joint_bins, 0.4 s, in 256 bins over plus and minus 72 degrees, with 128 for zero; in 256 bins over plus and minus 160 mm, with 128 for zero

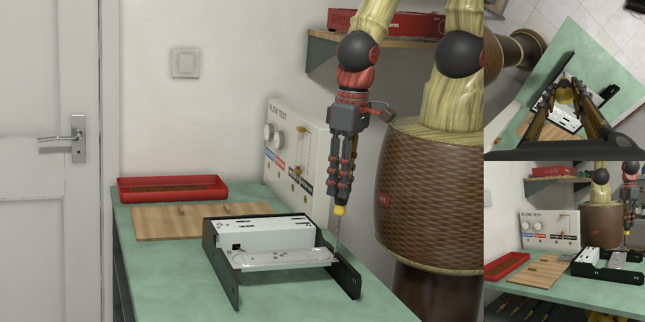R joints -29 3 42 103 -1 31 80, 428 224 229, 1 0 -100, 77 64 0, 31. Torso joints 415. Camera 976 1344 620, -27 -92 -27, -96 26 5

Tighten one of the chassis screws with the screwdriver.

128 129 128 127 128 130 210 42 128
